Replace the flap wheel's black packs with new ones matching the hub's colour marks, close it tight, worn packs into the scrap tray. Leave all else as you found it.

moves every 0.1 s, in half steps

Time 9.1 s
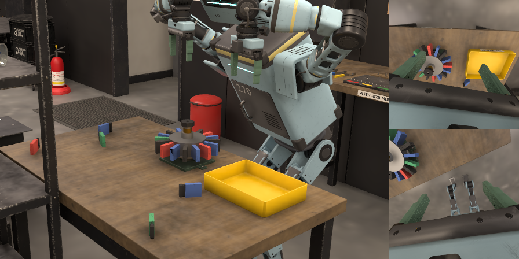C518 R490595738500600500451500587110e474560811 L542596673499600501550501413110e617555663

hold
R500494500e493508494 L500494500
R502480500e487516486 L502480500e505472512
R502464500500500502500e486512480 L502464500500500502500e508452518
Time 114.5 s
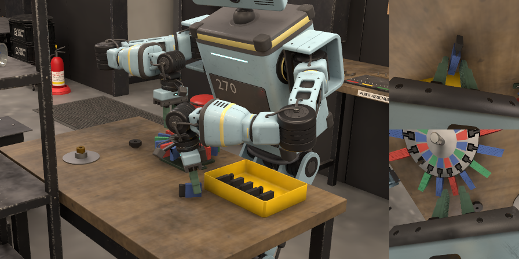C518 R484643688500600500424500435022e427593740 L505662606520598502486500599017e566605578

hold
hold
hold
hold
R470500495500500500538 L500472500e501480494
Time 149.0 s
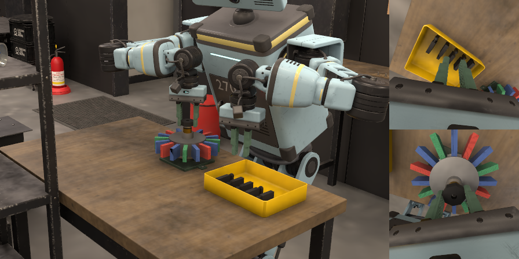C518 R498636672501600500406501534040e434590716 L533629593500600500411500545021e607584574

R500500500500616502500
R500500500500616502500
R500500500500616502500
R500500500500608500500e503494497
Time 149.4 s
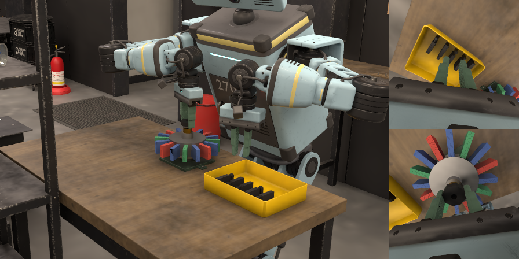C518 R498636672501600499466501594040e435590715 L533629593500600500411500545021e607584574

R500500500500594500500
R500500500500560500500
R500500500500524500500
hold
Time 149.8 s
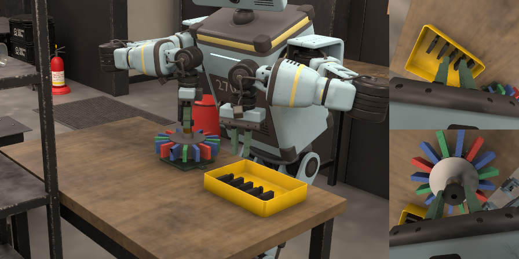C518 R498636672500600500512500599040e435590715 L533629593500600500411500545021e607584574

hold
R500500500500500500512
hold
hold
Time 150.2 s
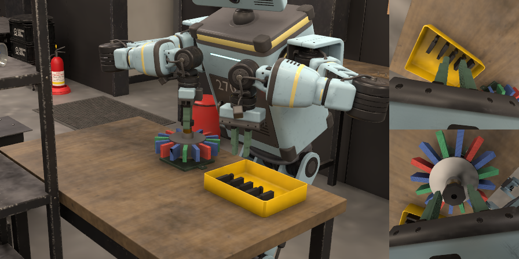C518 R498636672500600500512500599052e435590715 L533629593500600500411500545021e607584574

hold
R500500500500486500500
R500500500502450500500
R500500500502418500500
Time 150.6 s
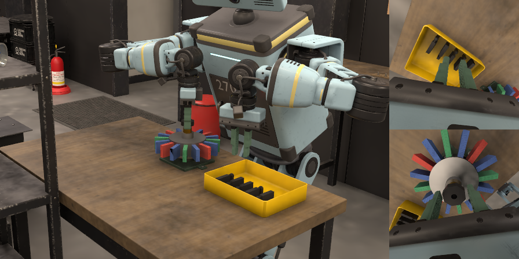C518 R498636672500600500495500600052e435590715 L533629593500600500411500545021e607584574

R500500500500398500500
R500500500500388500500
R500500500500386500500
R500500498500384500500e500494500
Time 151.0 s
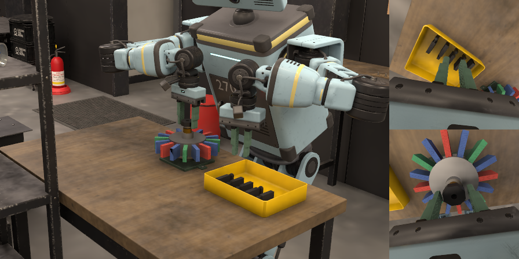C518 R498636672500600500424500565052e435590715 L533629593500600500411500545021e607584574

R500500500500384500500
R500500500502384500500
R500500500502384500500
R500500500500384500500
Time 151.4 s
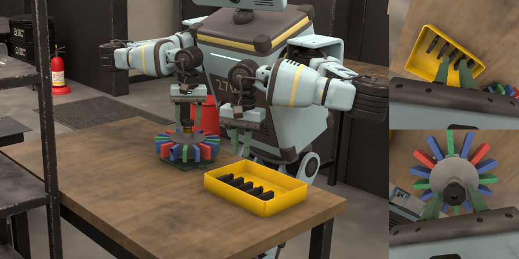C518 R498636671500600500402500482052e435590715 L533629593500600500411500545021e607584574

R500500500500384500500
R500500500500384500500e500494500
R500500500500384500500
R498500500500384500500
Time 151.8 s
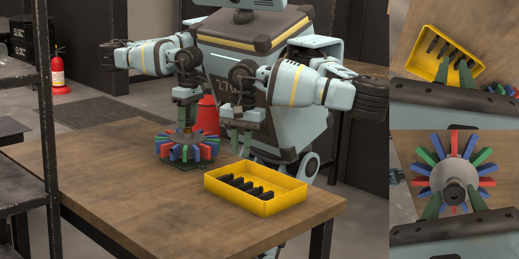C518 R498636671500600500451500413052e435589715 L533629593500600500411500545021e607584574

R500500500502384500500
R500500500502384500500
R500500500500384500500
R500500500500384500500
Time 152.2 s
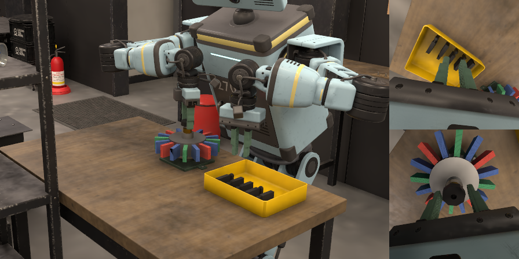C518 R498636671500600500536500407052e435590715 L533629593500600500411500545021e607584574

R500500500500384500500e500492500
R500500500500384500500
R500500500500384500500
R500500500500384500500
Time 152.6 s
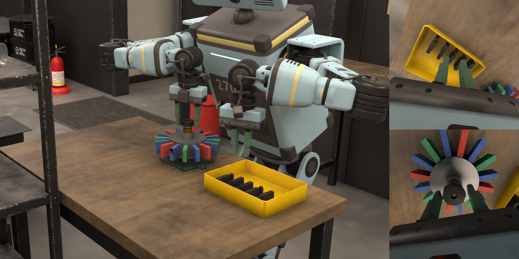C518 R498636671500600500595500468052e435589715 L533629593500600500411500545021e607584574

R500500500500384500500
R500500500502390500500
R500500500502398500500
R500500500500420500460
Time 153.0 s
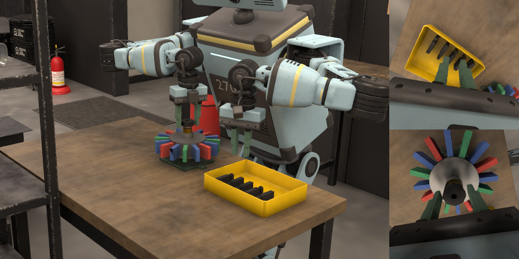C518 R498636671500600500587500549052e435590715 L533629593500600500411500545021e607584574

R500500500500458500460
R500500500500490500460
R500500500500500500490
R500500500500514500490
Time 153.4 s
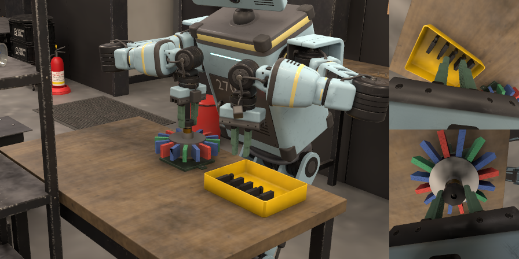C518 R498636671500600500577500564040e435590715 L533629593500600500411500545021e607584574

R500500500500550500490e498494501
R500500500500584500500
R500500500498602500500
R500500500498612500500
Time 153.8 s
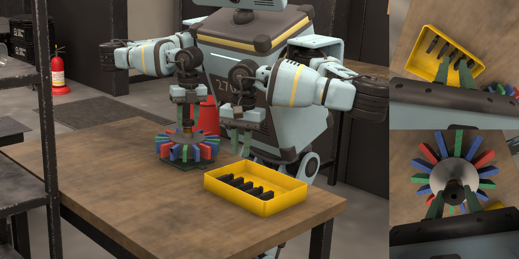C518 R498636671500600500599500514040e435589715 L533629593500600500411500545021e607584574

R500500500498616500500
R500500500498616500500
R500500500498616501500e498494501
R500500500498616501500
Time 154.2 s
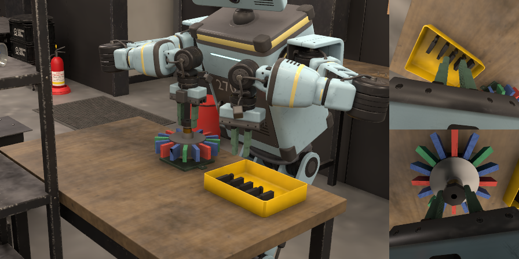C518 R498636671501600501574500433040e435589715 L533629593500600500411500545021e607584574

R500500500498616501500
R500500500498616501500
R500500500498616501500
R500500500500616502500
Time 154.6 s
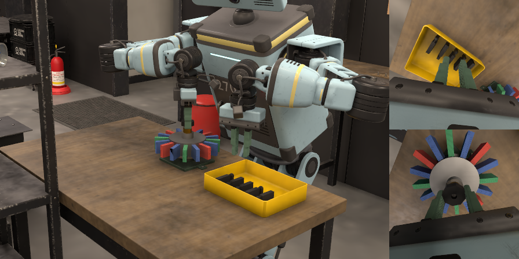C518 R498636672501600501495501400040e434590716 L533629593500600500411500545021e607584574

R500500498500616502500e500494498
R500500498500616502500
R500500498500616502500
R500500498500616502500
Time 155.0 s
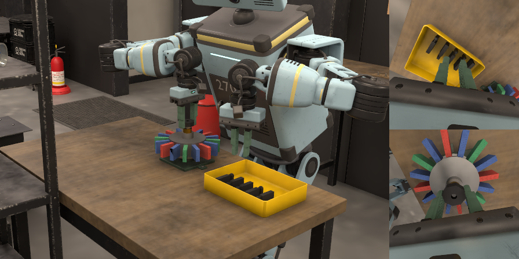C518 R498636672501600500420501440040e434590716 L533629593500600500411500545021e607584574

R500500498500616502500
R500500498501616502500
R500500498501616502500
R500500498501616502500e501492494
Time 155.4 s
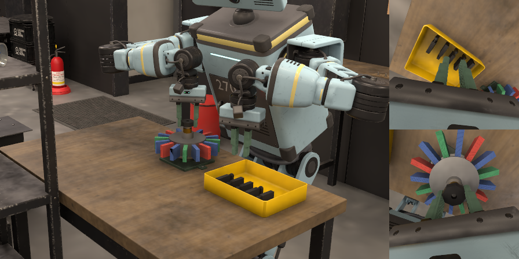C518 R498636672501600499403501523040e434591716 L533629593500600500411500545021e607584574

R500500498501618502500
R499500498501616502500
R499500498502616500500
R499500498502612500500
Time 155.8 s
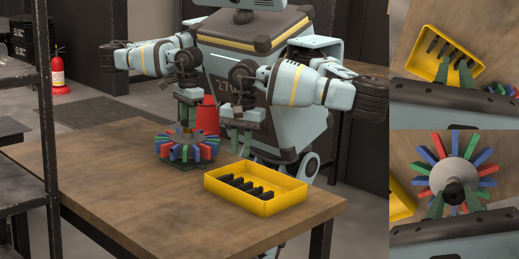C518 R498637672501600499456501590040e434590715 L533629593500600500411500545021e607584574

R498500500502602500500
R498500500502580500500
R498500500502542500500
hold
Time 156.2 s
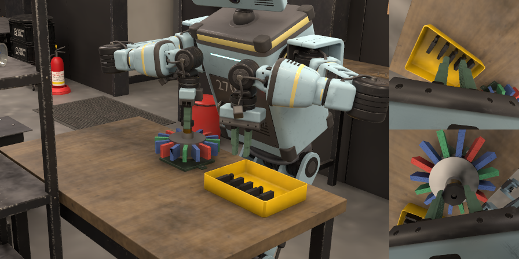C518 R498637672500600499511501599040e435591715 L533629593500600500411500545021e607584574

hold
R498500500502500500512
hold
hold
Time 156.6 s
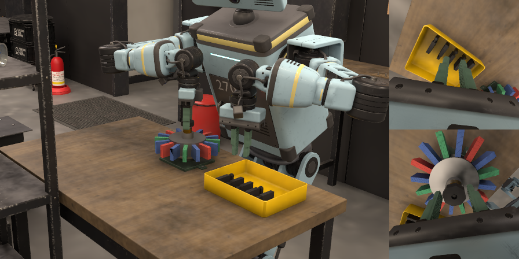C518 R498637671500600500513500599052e435591715 L533629593500600500411500545021e607584574

hold
R502500500500496500500
R502500500500464500500
R500500500500424500500e500492502
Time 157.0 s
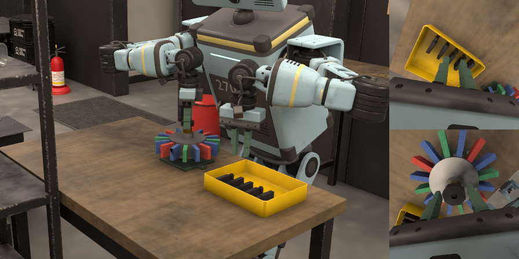C518 R498637672500600500501500600052e435591715 L533629593500600500411500545021e607584574

R500500500500400500500
R500498500500390500500
R500500500502384500500
R500500500502384500500
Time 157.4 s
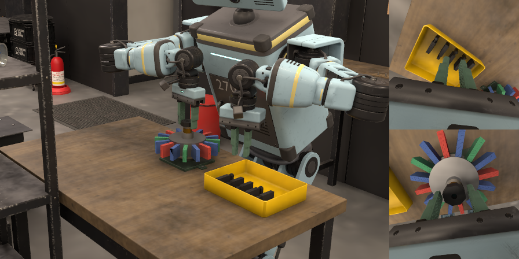C518 R498636672500600500428500570052e435590715 L533629593500600500411500545021e607584574

R500500500502384500500
R500500500500384500500
R500500500500384500500
R500500500500386500500e498494500
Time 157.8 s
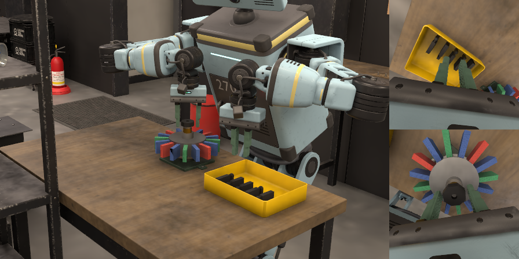C518 R498636672500600500401500489052e435590715 L533629593500600500411500545021e607584574

R500500500502384500500
R500500500502384500500
R500498500500384500500
R500500500500384500500
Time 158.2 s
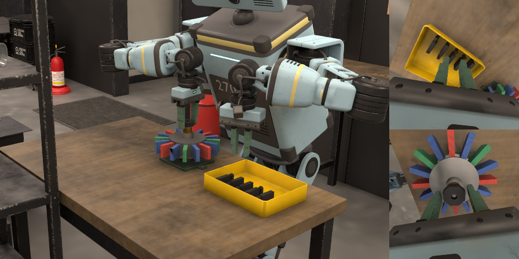C518 R498636671500600500445500416052e435590715 L533629593500600500411500545021e607585574

R500500500502384500500e498494501
R500500500502384500500
R500500500500386500500
R500502500500386500500
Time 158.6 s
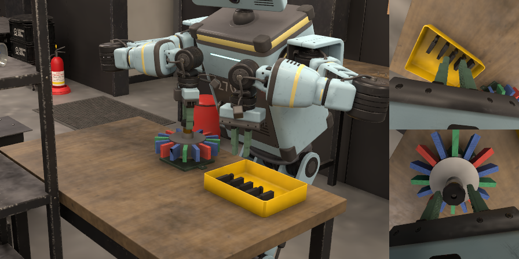C518 R498636671500600500529500404052e435589715 L533629593500600500411500545021e607584574

R500500500500384500500
R500500500500384500500
R500500500500388500500e500494502
R500500500502398500460
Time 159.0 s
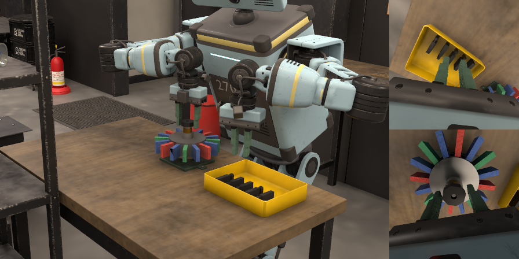C518 R498637671500600500592500461052e435589715 L533629593500600500411500545021e607584574

R500500500500434500460
R500500500500474500460
R500500500500494500490
R500500500500502500490
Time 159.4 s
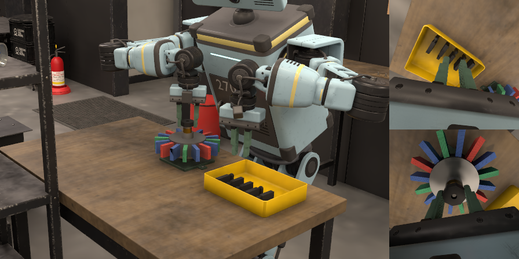C518 R498636672500600500599500490040e435589715 L533629593500600500411500545021e607584574

R500500500500530500490
R500500500500564500500
R500500500500590500500
R500500500500604500500
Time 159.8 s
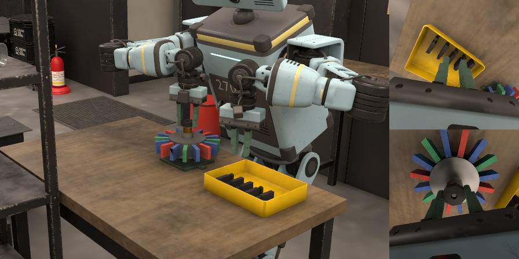C518 R498636672500600500586500450040e435590715 L533629593500600500411500545021e607584574

R500500500500612500500
R500500500498612500500e500496500
R500500500498614500500
R500500500498614500500
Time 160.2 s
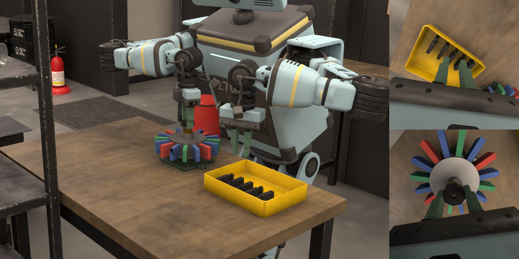C518 R498637672500600501519500402040e435589715 L533629593500600500411500545021e607584574

R500500500498612501500
R500500498498612501500
R500500498498612501500
R500500498498612501500e500494500
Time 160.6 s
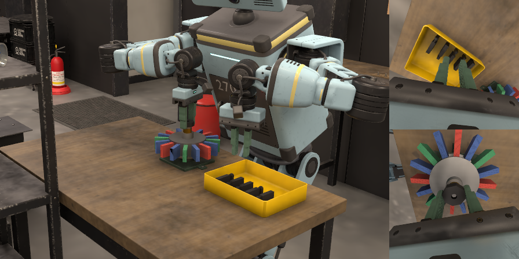C518 R498637672501600501439501421040e435590715 L533629593500600500411500545021e607584574

R500500498500604502500
R500500500500592502500
R500500498500568502500
R500500498500544502500
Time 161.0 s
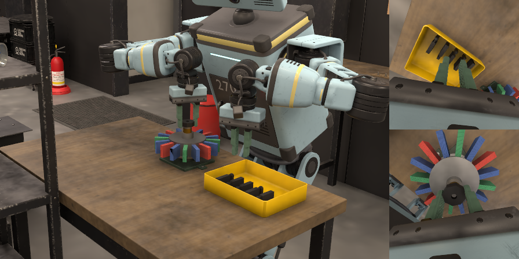C518 R498637672501600500403501476040e434590716 L533629593500600500411500545021e607584574

R500500498500536502500
R500500498500538502500
R500500498500540502500
R500500498500540502500
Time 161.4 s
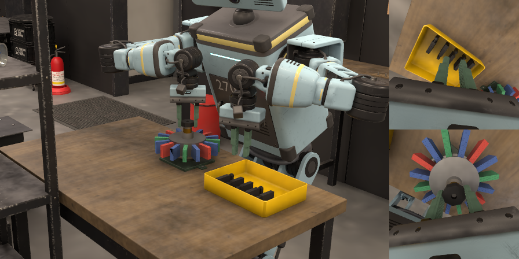C518 R498637672501600500400501505040e434590716 L533629593500600500411500545021e607584574

R500500498500540502500
R500500498500542502500
R500500498500542502500
R500500498500542502500
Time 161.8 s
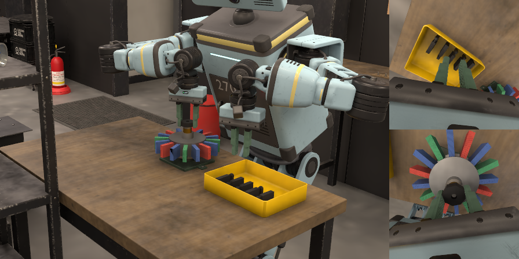C518 R498637672501600500406501535040e434591716 L533629593500600500411500545021e607584574

R500500498500534502500
R500500498500524502500
R500500500500492500500
hold
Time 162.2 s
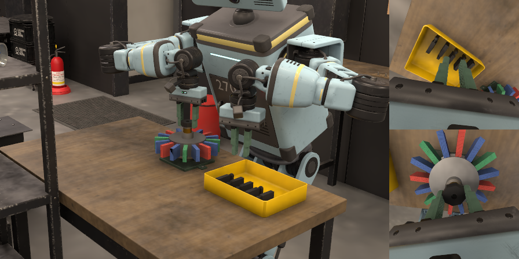C518 R498637672501600500411501546040e435591716 L533629593500600500411500545021e607584574

hold
hold
hold
R500500500500504500500
R500500500500514500500
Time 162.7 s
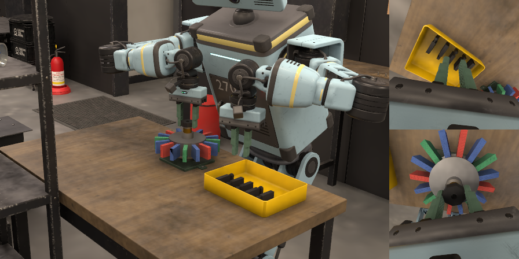C518 R498637672501600500411501545040e435591716 L533629593500600500411500545021e607584574

R500500500500516500500
hold
hold
R500500500500508500522
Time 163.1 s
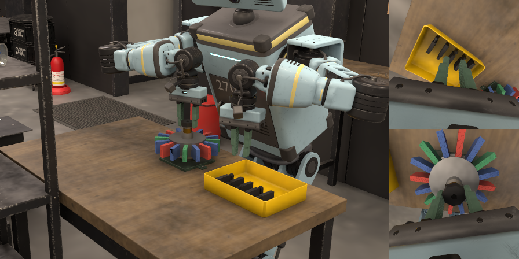C518 R498637672501600500412501548040e435591716 L533629593500600500411500545021e607584574

hold
hold
hold
R500496500
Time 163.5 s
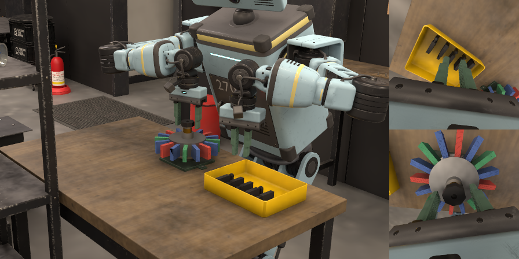C518 R498637672501600500414501550062e435591716 L533629593500600500411500545021e607584574

R500474500
R500448502
R493432513500494500500e494448509
R483430529500484500500e486430532
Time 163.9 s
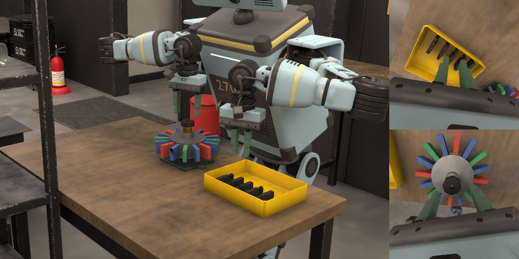C518 R497625673501600499412501547062e434584716 L533630593500600500411500545021e607584574

R465442557500468500500e475446566
R450458584502454500500e466480597
R444472593502450500500e469484614
R448482584502452500500e477478618
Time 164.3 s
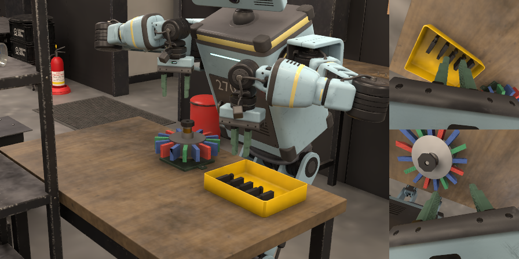C518 R486616691501600500401501516062e428576736 L533629593500600500411500545021e607584574

R465500557502466500500
R482518532502482500500
R491516512502492500500
R497506503
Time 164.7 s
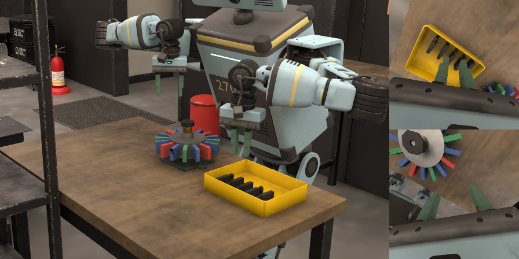C518 R482618697500600500400500503062e426577748 L533629593500600500411500545021e607584574

hold
hold
hold
hold
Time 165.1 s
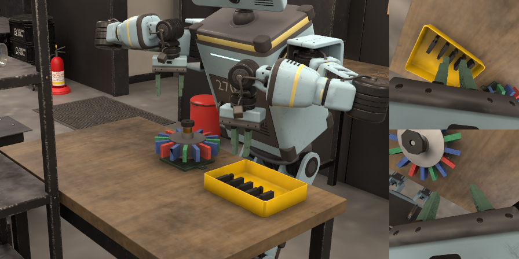C518 R482618697500600501400500503062e426577748 L533629593500600500411500545021e607584574

hold
hold
hold
hold
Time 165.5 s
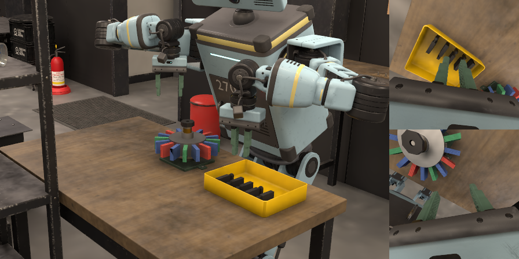C518 R482618697500600501400500503062e426577748 L533629593500600500411500545021e607584574

done
